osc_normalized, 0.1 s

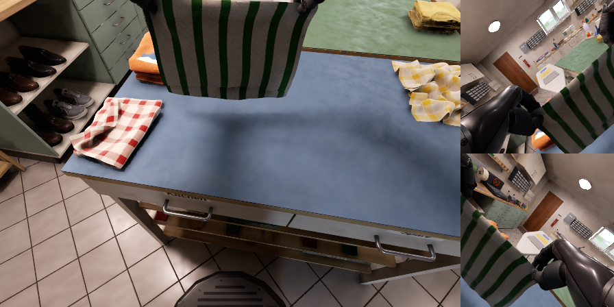R 562 -128 1142, 41 10 -91, 88 22 42, 1, tips 16 42 122, 21 58 125, 4 58 124, -12 53 122, -27 55 109. L 563 140 1141, 41 -10 -91, -88 22 -42, 0, tips 16 -44 122, 21 -58 125, 4 -57 125, -12 -53 122, -27 -54 109. Base. Head 0 49. Camera 121 2 1305, 58 0 -81, 0 -100 0

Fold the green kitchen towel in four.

[0.001, -0.002, -0.001, 0.000, 0.000, 0.000, 1.00, 0.000, 0.000, 0.000, 0.000, 0.000, 0.000, 0.000, 0.000, 0.000, 0.000, 0.000, 0.000, 0.000, 0.000, 0.000, 0.001, -0.002, 0.000, 0.000, 0.000, 0.000, 0.99, 0.000, 0.000, 0.000, 0.000, 0.000, 0.000, 0.000, 0.000, 0.000, 0.000, 0.000, 0.000, 0.000, 0.000, 0.000, -0.070, -0.106, 0.087, 0.000, 0.000]
